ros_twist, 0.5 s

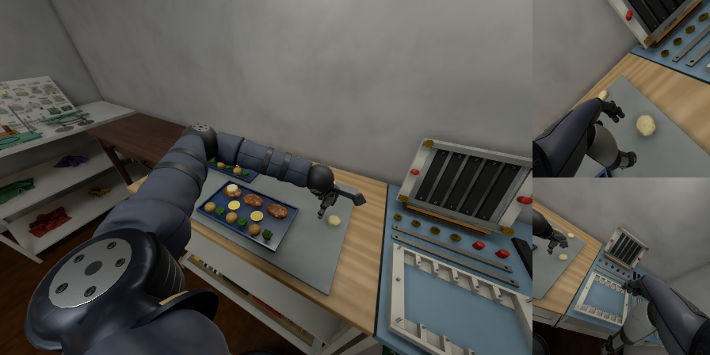R 334 -153 369, 0 0 -100, 100 0 0, 96, tips 15 -12 123, 21 106 124, 4 106 125, -13 107 122, -28 104 102. L 573 175 70, 0 0 -100, -100 -5 0, 63, tips 15 -8 125, 24 -86 125, 7 -85 126, -10 -41 66, -21 -39 60. Base. Camera 115 56 559, 59 50 -63, 65 -76 0

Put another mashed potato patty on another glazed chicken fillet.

right_twist: {linear: {x: 0.000, y: 0.000, z: 0.000}, angular: {x: 0.00, y: 0.00, z: 0.00}}
right_gripper: {position: 0.096}
right_thumb: {thumb_x: 0.000, thumb_y: 0.000, thumb_z: 0.000}
right_index: {index_x: 0.000, index_y: 0.000, index_z: 0.000}
right_middle: {middle_x: 0.000, middle_y: 0.000, middle_z: 0.000}
right_ring: {ring_x: 0.000, ring_y: 0.000, ring_z: 0.000}
right_little: {little_x: 0.000, little_y: 0.000, little_z: 0.000}
left_twist: {linear: {x: 0.023, y: -0.064, z: -0.005}, angular: {x: -0.01, y: 0.00, z: -0.03}}
left_gripper: {position: 0.063}
left_thumb: {thumb_x: 0.000, thumb_y: 0.000, thumb_z: 0.000}
left_index: {index_x: 0.000, index_y: 0.000, index_z: 0.000}
left_middle: {middle_x: 0.000, middle_y: 0.000, middle_z: 0.000}
left_ring: {ring_x: 0.000, ring_y: 0.000, ring_z: 0.000}
left_little: {little_x: 0.000, little_y: 0.000, little_z: 0.000}
cmd_vel: {linear: {x: 0.000, y: 0.000}, angular: {z: 0.000}}
